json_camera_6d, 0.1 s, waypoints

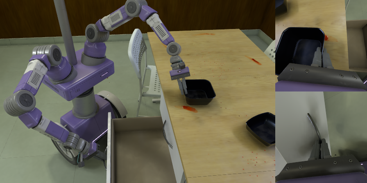R -186 365 1190, 65 54 53, -75 54 38, 8. L 236 3 1106, 24 97 6, -96 22 17, 7. Camera 1512, 0 -76 -65
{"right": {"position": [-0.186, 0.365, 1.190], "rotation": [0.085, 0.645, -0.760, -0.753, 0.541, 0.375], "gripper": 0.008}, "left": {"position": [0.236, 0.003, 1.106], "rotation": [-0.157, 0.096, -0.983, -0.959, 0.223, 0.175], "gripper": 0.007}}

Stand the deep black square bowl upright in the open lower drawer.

{"right": {"position": [-0.191, 0.368, 1.193], "rotation": [0.085, 0.643, -0.761, -0.763, 0.534, 0.365], "gripper": 0.000}, "left": {"position": [0.235, -0.004, 1.100], "rotation": [-0.157, 0.097, -0.983, -0.959, 0.223, 0.175], "gripper": 0.000}}
